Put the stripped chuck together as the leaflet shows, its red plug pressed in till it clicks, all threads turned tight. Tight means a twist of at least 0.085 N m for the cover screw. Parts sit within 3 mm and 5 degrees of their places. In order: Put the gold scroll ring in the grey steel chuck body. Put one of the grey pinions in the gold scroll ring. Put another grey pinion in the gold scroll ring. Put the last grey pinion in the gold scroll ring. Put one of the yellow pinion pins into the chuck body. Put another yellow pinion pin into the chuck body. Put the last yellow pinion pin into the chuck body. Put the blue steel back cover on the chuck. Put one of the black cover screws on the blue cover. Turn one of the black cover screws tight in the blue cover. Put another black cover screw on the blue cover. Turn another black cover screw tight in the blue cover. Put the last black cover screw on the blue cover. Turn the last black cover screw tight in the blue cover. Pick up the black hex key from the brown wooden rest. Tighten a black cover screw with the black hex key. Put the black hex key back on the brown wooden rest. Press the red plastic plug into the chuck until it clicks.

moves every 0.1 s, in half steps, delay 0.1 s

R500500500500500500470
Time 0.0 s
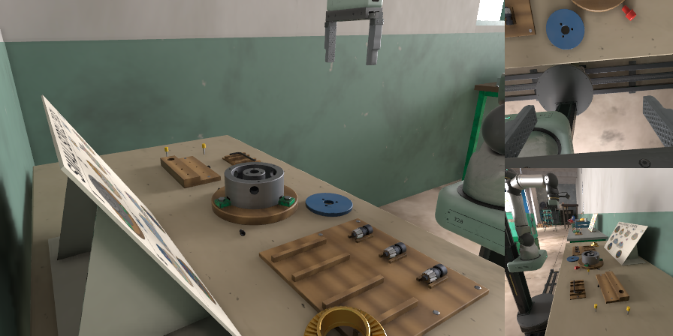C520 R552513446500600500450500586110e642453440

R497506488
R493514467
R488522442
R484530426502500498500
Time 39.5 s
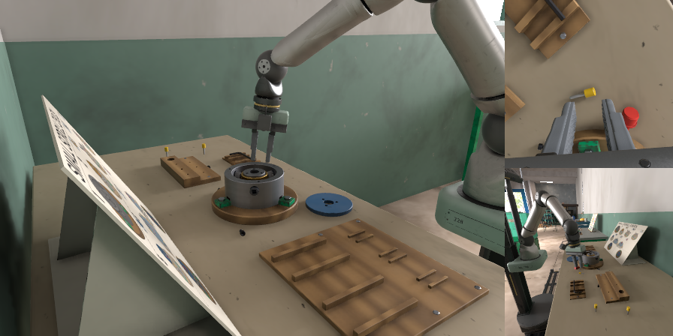C520 R505574467487599497598512482027e584473433

R500502500486598501500
R500502500486596501500
R500504500486590501500
R500506500488578501500
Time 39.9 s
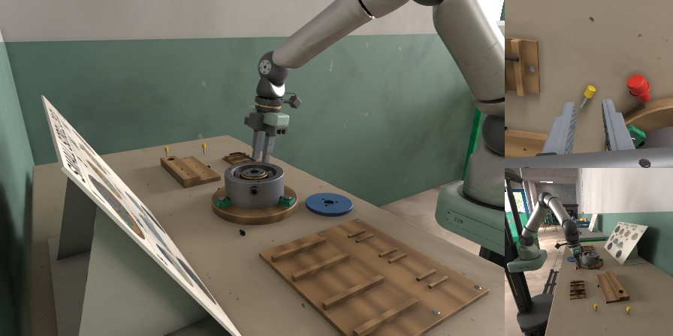C520 R505574467485599497558507419027e582475427

R500510500492554501500
R500516500494530499500
R502512500496514500500
R500504500500504500500
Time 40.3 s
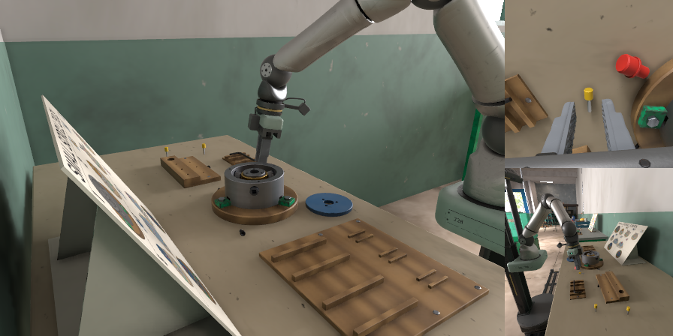C520 R505576467483598497521501402027e581477424

hold
hold
R502520500
R502538500
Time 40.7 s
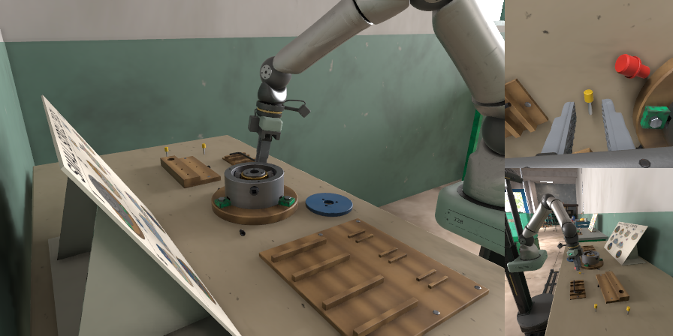C520 R505577467483599497517500401027e581477424

R500540500
R500532500
R500518500
R500506500
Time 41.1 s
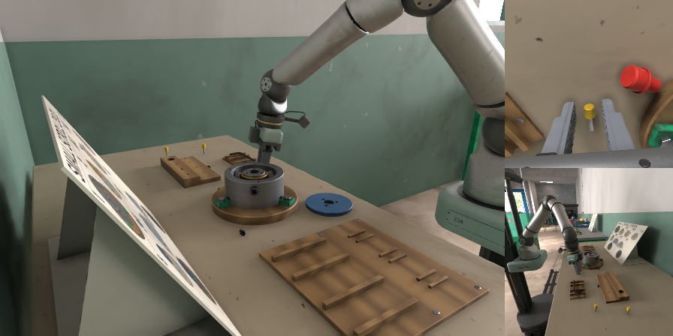C520 R505585467483599497517500401027e577479424

hold
hold
R500500500500500500474
hold
hold
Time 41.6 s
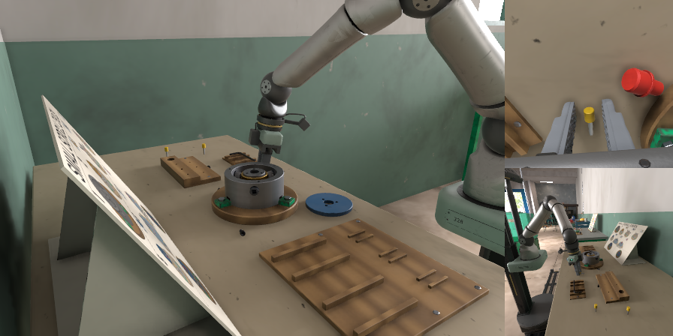C520 R505585467483598497517500401022e577480424

hold
R500498500
R500480500500494500500
R502462496502482500500
R503458492508454501500
